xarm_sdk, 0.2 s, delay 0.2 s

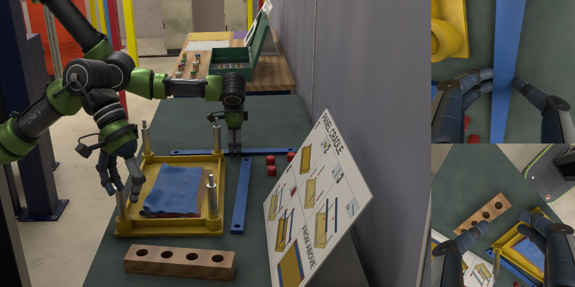R 414 -287 189, 0 0 -100, -77 64 0, 41, tips 0 -30 145, 12 29 147, -12 29 146. L 621 286 16, 0 0 -100, -2 100 0, 25, tips 0 21 143, 12 -21 145, -12 -21 145. Base. Camera 671 -1145 668, -7 91 -40, 100 6 -4
right.set_servo_cartesian([414.1, -286.5, 188.7, 179.9, -0.3, -129.5])
right.set_gripper_position(279)
right.move_thumb(0.0, -29.9, 145.4)
right.move_index(11.5, 28.6, 146.7)
right.move_middle(-11.5, 28.7, 146.3)
left.set_servo_cartesian([621.5, 286.5, 16.3, 180.0, -0.1, -178.7])
left.set_gripper_position(167)
left.move_thumb(0.0, 20.7, 142.9)
left.move_index(11.5, -21.2, 144.8)
left.move_middle(-11.5, -21.2, 144.9)
base.move(0.0, 0.0, 0.0)

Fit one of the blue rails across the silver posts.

right.set_servo_cartesian([413.8, -286.8, 188.7, 179.9, -0.2, -129.5])
right.set_gripper_position(282)
right.move_thumb(0.0, -29.4, 145.5)
right.move_index(11.5, 29.0, 146.8)
right.move_middle(-11.5, 28.8, 146.3)
left.set_servo_cartesian([621.6, 286.6, 20.1, 179.9, 0.0, -178.7])
left.set_gripper_position(66)
left.move_thumb(0.0, 1.8, 136.5)
left.move_index(11.5, -5.3, 140.8)
left.move_middle(-11.5, -5.7, 140.5)
